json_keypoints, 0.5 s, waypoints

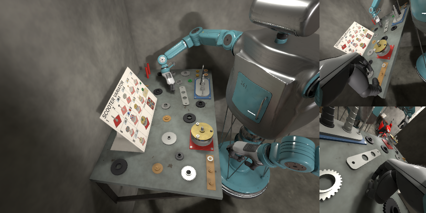R 355 -457 4, 0 0 -100, 5 100 0, 3, tips 18 33 106, 18 59 108, 6 44 70. L 373 240 163, 0 0 -100, -42 91 0, 14, tips 17 -27 106, 17 -68 108, 6 -44 74. Base. Camera 687 438 757, -18 -71 -69, -93 35 -12
{"right": {"points": [355.5, -457.0, 124.1, 354.8, -468.5, 4.1, 356.0, -445.1, 4.1], "thumb": [18.4, 32.8, 106.2], "index": [18.4, 58.8, 108.2], "middle": [6.3, 43.7, 70.1]}, "left": {"points": [372.7, 239.7, 282.8, 365.7, 255.2, 162.7, 380.3, 224.1, 162.8], "thumb": [17.4, -26.6, 106.5], "index": [17.1, -68.1, 107.6], "middle": [6.2, -43.7, 74.0]}, "base": [0.0, 0.0, 0.000]}

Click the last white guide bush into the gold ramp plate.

{"right": {"points": [356.2, -455.2, 138.1, 355.5, -464.9, 18.1, 356.6, -444.9, 18.1], "thumb": [18.4, 39.9, 102.2], "index": [20.2, 49.9, 103.1], "middle": [6.3, 43.7, 64.8]}, "left": {"points": [373.4, 239.8, 282.2, 366.4, 255.5, 162.2, 381.1, 223.9, 162.2], "thumb": [17.4, -25.4, 106.0], "index": [17.1, -67.9, 107.5], "middle": [6.2, -43.9, 73.9]}, "base": [0.1, 0.0, 0.000]}
